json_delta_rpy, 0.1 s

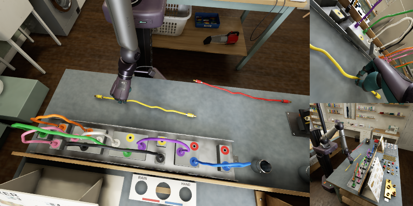R 477 36 889, -2 -21 -98, 99 -10 0, 0, tips 19 35 125, 22 53 127, 6 45 63, -10 43 56, -22 42 51. Base. Camera 751 219 1506, -41 -5 -91, -13 99 1

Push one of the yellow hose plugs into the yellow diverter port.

{"arm": {"position": {"x": 0.0, "y": -0.3, "z": -2.7}}}
